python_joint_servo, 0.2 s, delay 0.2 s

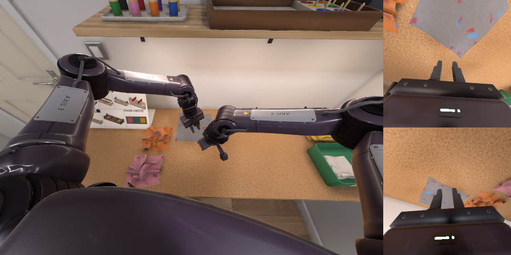R joints 91 15 -112 102 -57 -19 127, 455 29 146, 28 16 -95, -71 70 -9, 25. L joints 94 30 -116 86 -56 10 13, 528 106 147, 2 -21 -98, 70 -69 16, 25. Torso joints 807. Base. Camera 127 24 729, 57 15 -81, 26 -97 0
right.servo_j([1.588, 0.265, -1.958, 1.785, -0.999, -0.339, 2.225])
right.gripper.move(0.025)
left.servo_j([1.640, 0.516, -2.016, 1.506, -0.976, 0.180, 0.231])
left.gripper.move(0.025)
torso.move(0.807)
base.move(0.000, 0.000, 0.000)

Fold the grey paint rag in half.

right.servo_j([1.587, 0.272, -1.960, 1.785, -0.993, -0.338, 2.218])
left.servo_j([1.639, 0.507, -2.016, 1.497, -0.978, 0.182, 0.232])
base.move(-0.024, 0.039, 0.053)
